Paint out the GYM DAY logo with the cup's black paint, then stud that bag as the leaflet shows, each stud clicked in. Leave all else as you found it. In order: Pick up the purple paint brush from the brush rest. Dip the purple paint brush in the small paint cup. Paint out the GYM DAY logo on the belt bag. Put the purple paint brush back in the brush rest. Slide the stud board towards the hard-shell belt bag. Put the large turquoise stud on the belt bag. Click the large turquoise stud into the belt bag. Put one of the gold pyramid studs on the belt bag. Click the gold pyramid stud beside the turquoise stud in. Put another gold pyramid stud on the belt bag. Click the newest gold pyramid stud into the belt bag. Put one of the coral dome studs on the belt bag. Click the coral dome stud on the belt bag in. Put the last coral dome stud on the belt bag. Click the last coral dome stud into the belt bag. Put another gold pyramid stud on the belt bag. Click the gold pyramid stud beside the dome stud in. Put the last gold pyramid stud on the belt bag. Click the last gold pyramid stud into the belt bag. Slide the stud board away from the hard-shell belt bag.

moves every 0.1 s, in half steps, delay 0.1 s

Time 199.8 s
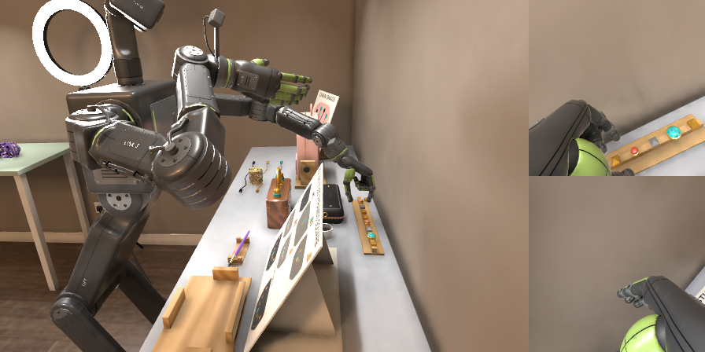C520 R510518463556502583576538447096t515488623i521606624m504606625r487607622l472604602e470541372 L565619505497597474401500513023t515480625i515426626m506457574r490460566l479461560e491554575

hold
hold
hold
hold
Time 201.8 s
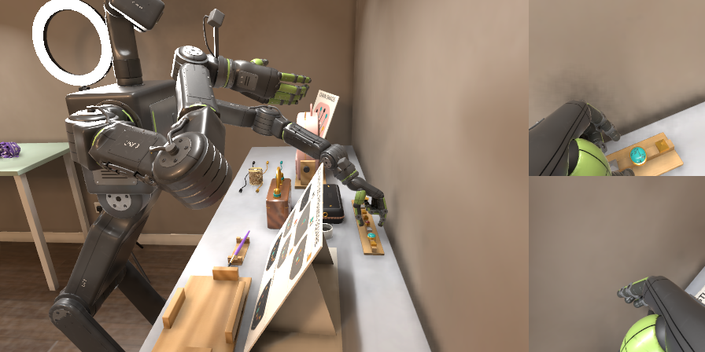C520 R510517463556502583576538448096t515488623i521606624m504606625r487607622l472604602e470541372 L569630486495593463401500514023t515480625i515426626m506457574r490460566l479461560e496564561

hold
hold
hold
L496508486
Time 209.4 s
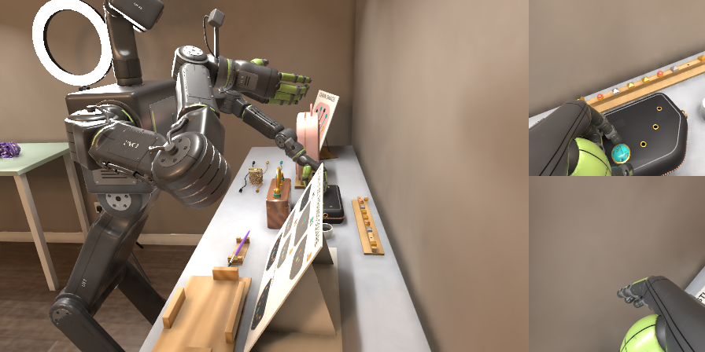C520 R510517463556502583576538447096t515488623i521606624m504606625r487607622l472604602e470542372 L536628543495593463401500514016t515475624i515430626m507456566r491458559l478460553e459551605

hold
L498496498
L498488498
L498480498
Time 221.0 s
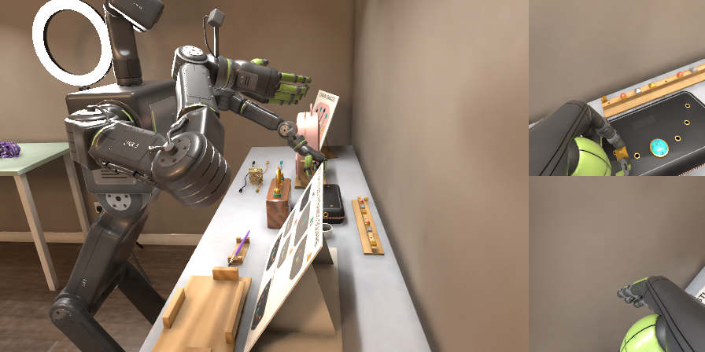C520 R510517463556502583576538447096t515488623i521606624m504606625r487607622l472604602e470542372 L539623556495593463401500513003t516466624i517441625m507455563r490457556l478458551e454548607

L498510480
L498510484
L498510490
L498510496
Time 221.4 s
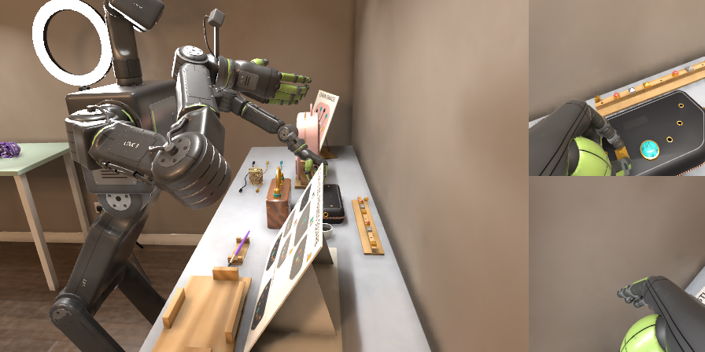C520 R510517463556502583576538447096t515488623i521606624m504606625r487607622l472604602e470542372 L539627552495593463401500513003t517466624i517441625m507455563r490457556l478458551e456550606

L498508498
L498504498
hold
Lt500489497i501511497
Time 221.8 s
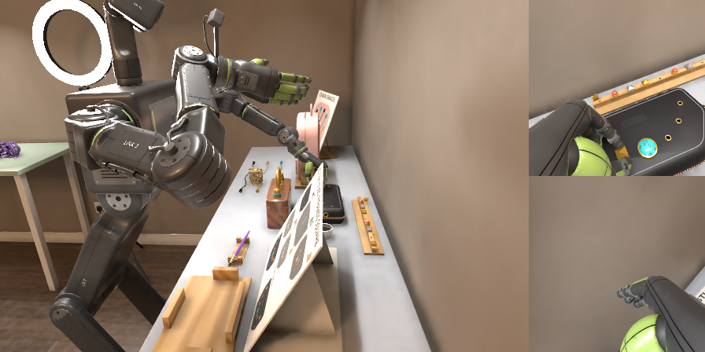C520 R510517463556502583576538447096t515488623i521606624m504606625r487607622l472604602e470542372 L539628552495593463401500513003t517466624i517441625m507455563r490457556l478458551e457551606

hold
hold
Lt500494498i501506498
Lt501500500i501500500
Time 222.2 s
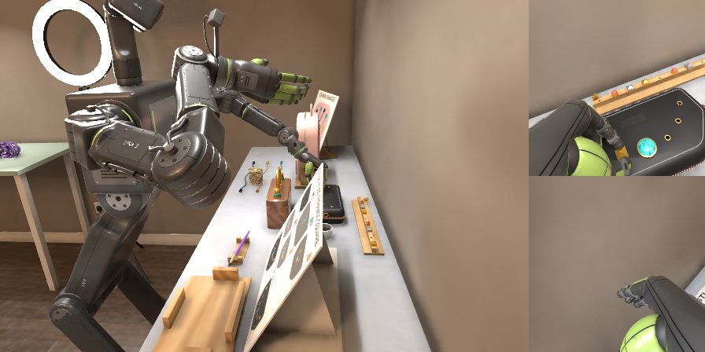C520 R510517463556502583576538447096t515488623i521606624m504606625r487607622l472604602e470542372 L539628552495593463401500513003t517466624i516441626m507455563r490457556l478458551e457551606

Lt500502500i500498500
Lt500504500i499496500
Lt500504500
hold
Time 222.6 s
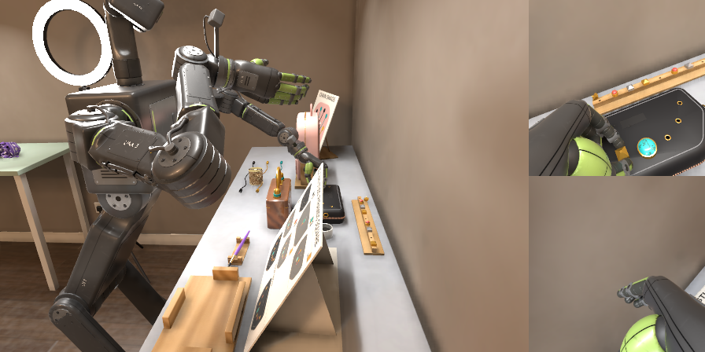C520 R510517463556502583576538447096t515488623i521606624m504606625r487607622l472604602e470542372 L539629552495593463401500513006t517468624i516439626m507455563r490457556l478458551e457551606

Lt500502500i500498500
hold
L498494498
L498484498i500498499
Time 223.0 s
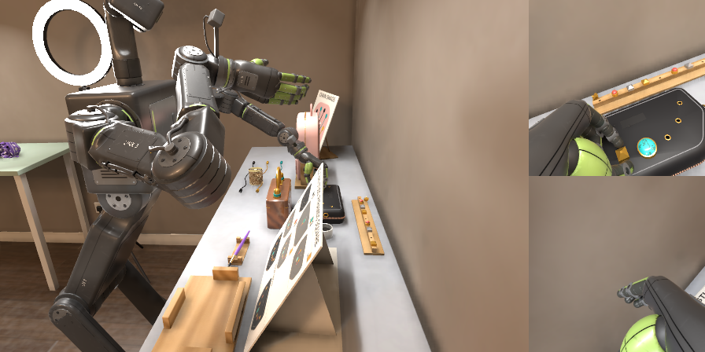C520 R510517463556502583576538447096t515488623i521606624m504606625r487607622l472604602e470542372 L539629552495593463401500513010t517471624i516437626m507455563r490457556l478458551e457551606

L498476498t500499500i500499500m500500502r500501501l500501501
L498478496t499500500m500501506r500502504
L500484496i499500500m500502507l501502505e504490500
Lt498500500m500502505r500501507l501501503
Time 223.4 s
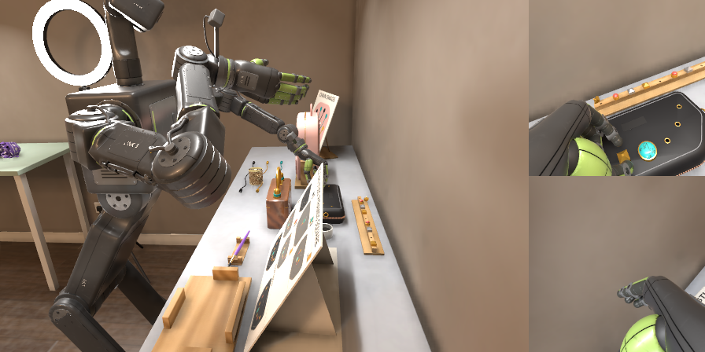C520 R510517463556502583576538447096t515488623i521606624m504606625r487607622l472604602e470542372 L539625552495593463401500513011t517471624i516435626m507456567r490459559l478459552e456549607

Lm500501504l501501506
Lr500500504
Lm499500502r500500502l500501504
Lt500496500i500504500m499499503
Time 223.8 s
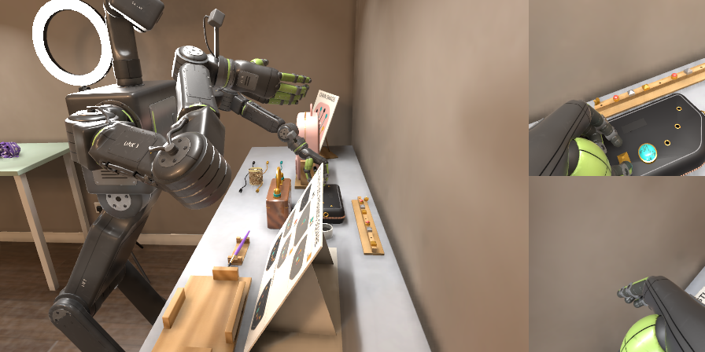C520 R510517463556502583576538447096t515488623i521606624m504606625r487607622l472604602e470542372 L539625552495593463401500513010t515471624i515435625m507458572r490460565l479461558e456548606

Lr500500501
L496498498t500496500i500505500
Lt500496500i501505500
Lt500496500i501505500
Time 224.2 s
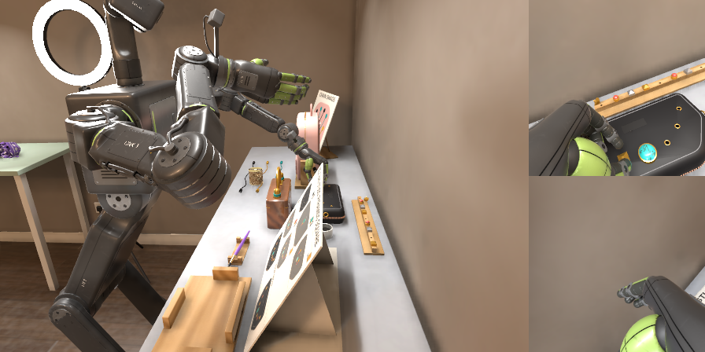C520 R510517463556502583576538447096t515488623i521606624m504606625r487607622l472604602e470542372 L539625552495593463401500513004t515467624i515439625m506457574r490460566l478461560e456548607

Lt500496500i501505500
Lt500496500i500505500
Lt500496500i500505500
Lt500496500i501505500
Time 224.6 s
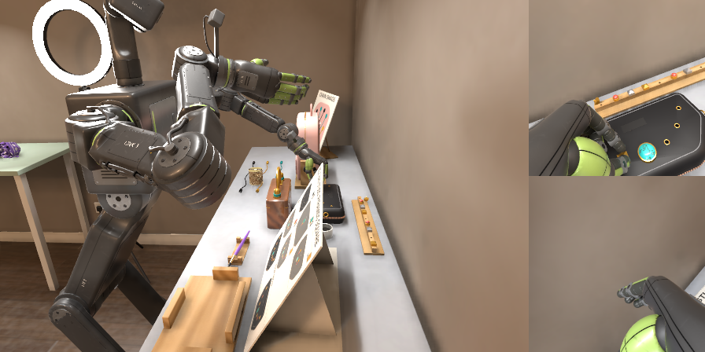C520 R510517463556502583576538447096t515488623i521606624m504606625r487607622l472604602e470542372 L539625552495593463401500513000t515462624i516446626m506457574r490460566l478461560e456548607

Lt500496500
Lt500495498i501506498
Lt500491497i501509497m500500497r500500497l501500497
Lt500495499i500504499
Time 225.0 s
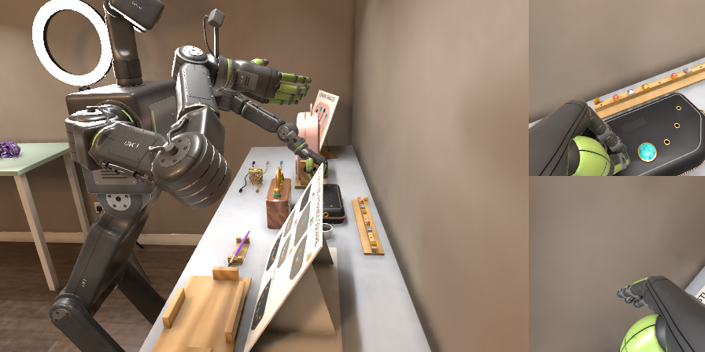C520 R510517463556502583576538447096t515488623i521606624m504606625r487607622l472604602e470542372 L539625552495593463401500513000t515461625i517450625m506457574r490460566l478461560e456548607

L498498498t500495499i500501499l501499498
Ll500499500
Lt500496499i500501500
L498502498t500497499i500499500m500500501r500500501l500500501
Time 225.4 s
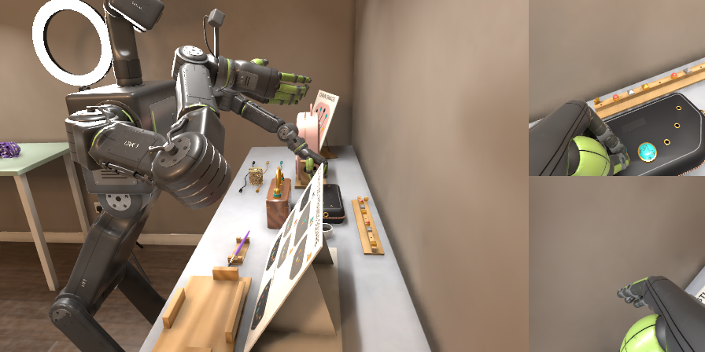C520 R510517463556502583576538447096t515488623i521606624m504606625r487607622l472604602e470542372 L539625552495593463401500513000t515461625i517450625m506457571r490460563l479461557e456548607

L498510498m500500502r500500502l500500502
L498514498t501495498i501502499l500500501
L496516500t501490497i502508497m500499500
L496522500t501489497r500500499l500500499
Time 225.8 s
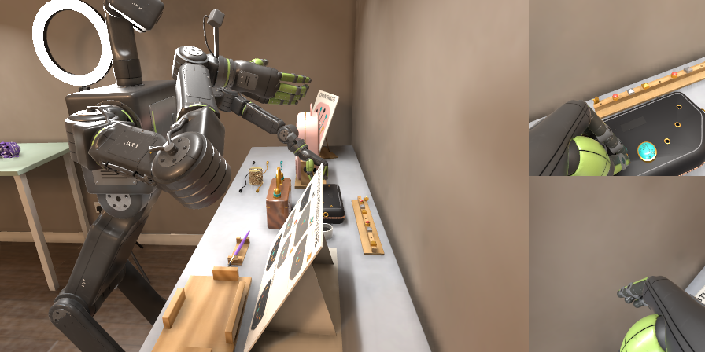C520 R510517463556502583576538447096t515488623i521606624m504606625r487607622l472604602e470542372 L539626551496593462401501513000t515461625i518452625m506457573r490460565l479460559e457549606

L496528500t500488497i500507497m500500498r500500498
L494528500
hold
L494530500
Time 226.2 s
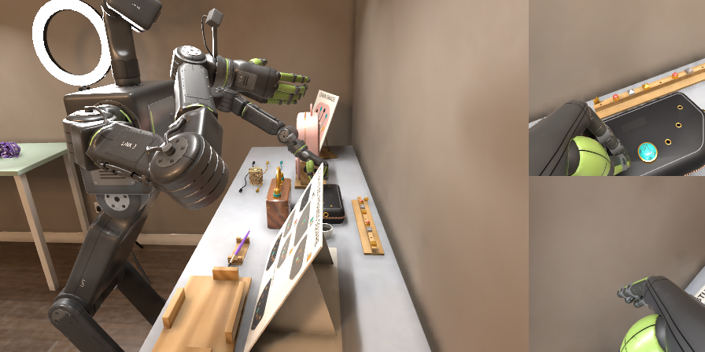C520 R509517463556502583576538448096t515488623i521606624m504606625r487607622l472604602e470542372 L539626551497592462401502513000t515463626i517453624m506457571r490460563l478460558e457550606

hold
hold
L492512500t501489497i501504499l501500499
L492494500t500498498i499493501m500500501r500500501l501500500
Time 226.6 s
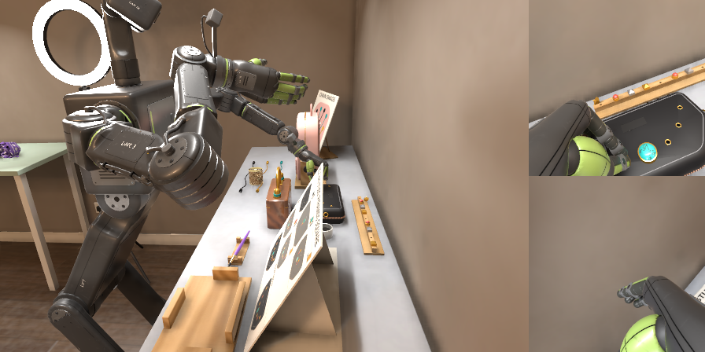C520 R509517463556502583576538448096t515488623i521606624m504606625r487607622l472604602e470542372 L539626551496592462401501513000t515463626i517453624m506457571r490460563l478460558e457549606

L496478498t500509499i498483502m500500503r500500502l500500502
L500464490t501513499i498481501l500500502
L508468468t500511500i498484500r500500502
L515484444t500506500i499493499
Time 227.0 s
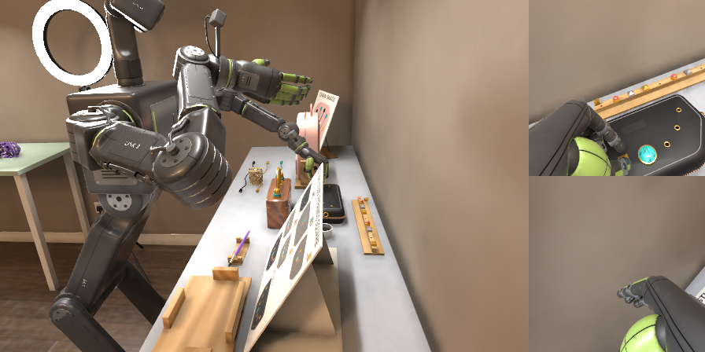C520 R511518463556502583576538447096t515488623i521606624m504606625r487607622l472604602e470542372 L539623551495593463401500513006t515469624i516439626m506457574r490460565l479461559e456548607

L527496422
L535498410
L537498403i500499500
L535498404500500500500e565516451
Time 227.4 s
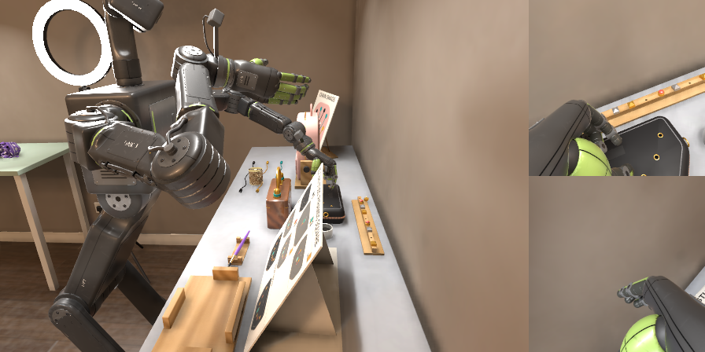C520 R510517463556502583576538447096t515488623i521606624m504606625r487607622l472604602e470542372 L546621533495593463401500513015t515475624i515433625m506457574r490460566l479461559e469553599

L533500404
L535498406
L535498406
L535498404
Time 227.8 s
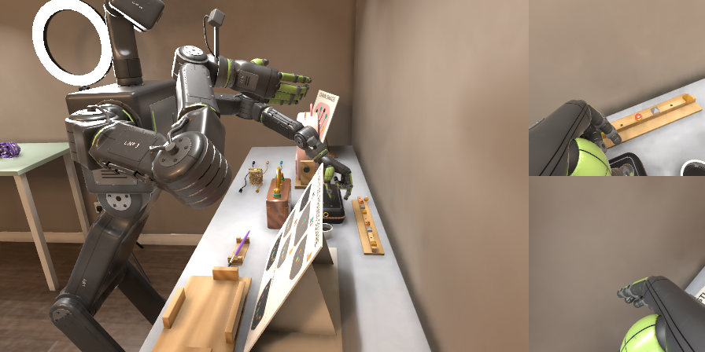C520 R510517463556502583576538447096t515488623i521606624m504606625r487607622l472604602e470541372 L554622512495593463401500513016t515475624i515432625m506457574r490460566l479461559e483557586

L535498404500500500500
L535500406e553512417
L535500406e547506415
L531502410
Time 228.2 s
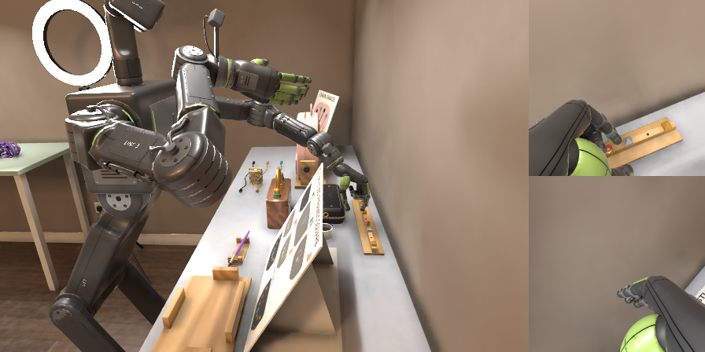C520 R510517463556502583576538447096t515488623i521606624m504606625r487607622l472604602e470541372 L562622491495593463401500513016t515475624i515432625m506457574r490460566l479460559e494559568

L523518432
L515534456
L510538476
L504528486
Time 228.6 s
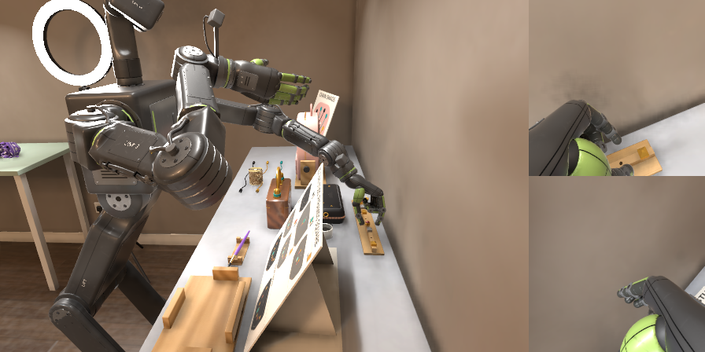C520 R510517463556502583576538447096t515488623i521606624m504606625r487607622l472604602e470541372 L567627477495593463401500513016t515475624i515432625m506457574r490460566l479460559e497564556

L500514496
hold
hold
L498498500
